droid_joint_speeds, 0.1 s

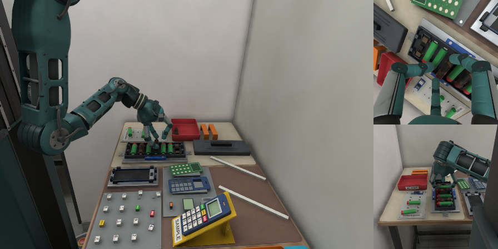R joints -57 -21 127 -52 -74 -119, 317 135 59, 34 -2 -94, -94 5 -34, 44, tips 0 -12 145, 34 20 153, -34 19 153. Torso joints 743. Base. Camera 280 -575 496, 17 87 -46, 99 -16 5

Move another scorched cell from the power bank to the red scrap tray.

[0.02, 0.43, -0.06, 0.08, -0.23, -0.31, 0.80, 0.000, 0.000, 0.000, 0.000, 0.000, 0.000, 0.000, 0.000, 0.000, 0.000, 0.000, 0.000, 0.00]
